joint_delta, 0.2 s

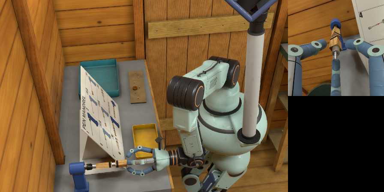R joints -55 60 133 -124 103 -34, 391 252 126, 100 1 1, 1 -70 -71, 42, tips 0 -28 147, 24 14 147, -27 15 147. Torso joints 303. Base. Camera 406 1198 1219, -6 -77 -63, -99 10 -3

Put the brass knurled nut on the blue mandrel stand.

R487502506514503509499t500500500i500500500m502499500 B500500500
